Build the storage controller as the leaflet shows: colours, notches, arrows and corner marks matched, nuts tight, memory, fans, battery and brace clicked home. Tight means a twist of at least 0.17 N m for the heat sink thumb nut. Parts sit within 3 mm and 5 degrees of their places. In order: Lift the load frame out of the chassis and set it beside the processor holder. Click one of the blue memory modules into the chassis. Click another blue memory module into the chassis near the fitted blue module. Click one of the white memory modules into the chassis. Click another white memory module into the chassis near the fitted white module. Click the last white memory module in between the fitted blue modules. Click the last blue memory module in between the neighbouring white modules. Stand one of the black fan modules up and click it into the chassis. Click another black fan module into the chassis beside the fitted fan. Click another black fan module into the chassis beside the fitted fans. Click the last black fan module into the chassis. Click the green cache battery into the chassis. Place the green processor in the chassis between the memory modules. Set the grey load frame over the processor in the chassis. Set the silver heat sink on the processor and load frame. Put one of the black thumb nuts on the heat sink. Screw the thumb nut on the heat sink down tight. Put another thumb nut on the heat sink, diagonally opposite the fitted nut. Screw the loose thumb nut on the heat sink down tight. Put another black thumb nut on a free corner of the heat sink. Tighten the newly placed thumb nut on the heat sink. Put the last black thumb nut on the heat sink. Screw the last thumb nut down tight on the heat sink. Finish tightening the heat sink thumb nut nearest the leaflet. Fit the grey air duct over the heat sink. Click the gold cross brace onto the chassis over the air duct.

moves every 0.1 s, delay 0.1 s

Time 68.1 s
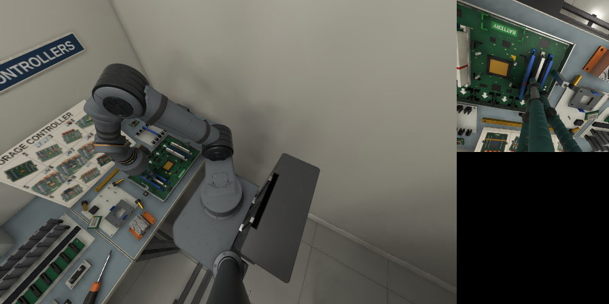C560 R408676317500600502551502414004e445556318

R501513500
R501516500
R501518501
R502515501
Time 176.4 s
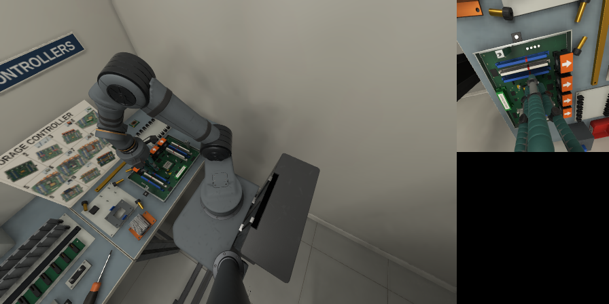C560 R407671323500600500400500498020e446553322

R460500456
R459500456e472515475
R459500455
R461500456
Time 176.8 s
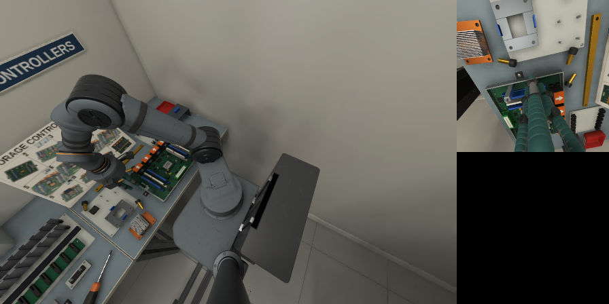C560 R387671301501600500400501498020e429560308

R460501456
R464504461
R471507468
R484510483
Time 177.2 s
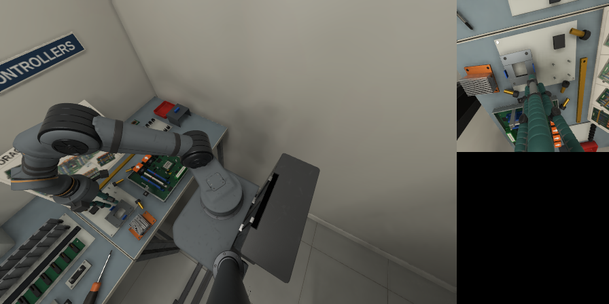C560 R370672283501600500400501498020e416568296

R495512496
R500508501
hold
hold
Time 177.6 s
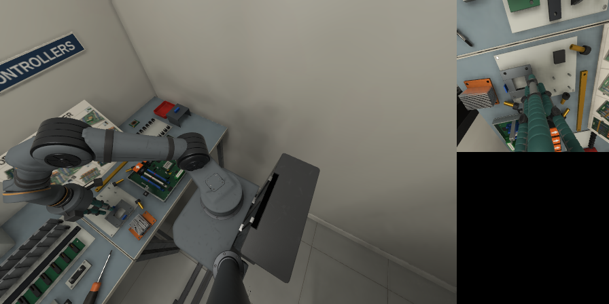C560 R367676280500600500400500498020e414570295

hold
hold
hold
hold
R500507500
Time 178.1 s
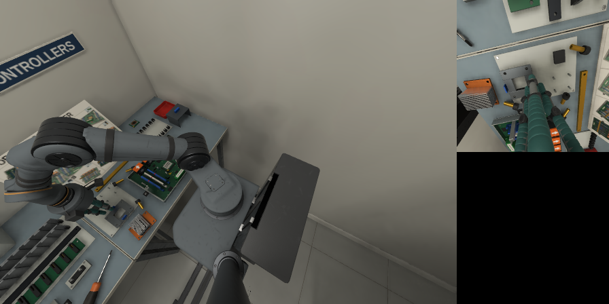C560 R367676280500600500400500498020e414570295

R500513501
R499515501501500501500
R499513501501501501500
R500508501
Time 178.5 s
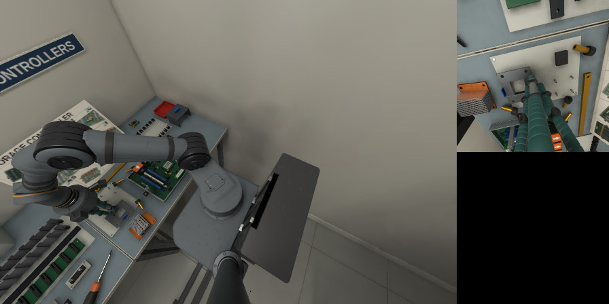C560 R367681280499600500400499498020e413572294

hold
R500500500
R500500500500500500480
hold
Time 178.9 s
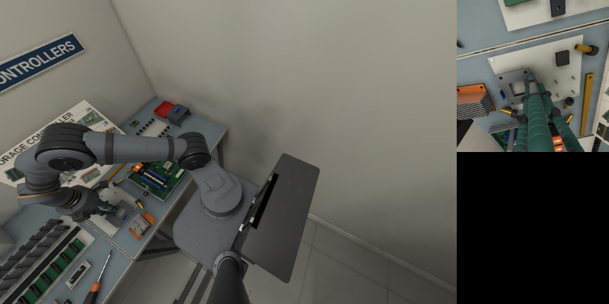C560 R367682280499600501400499499019e413573294

R500500500
hold
hold
hold
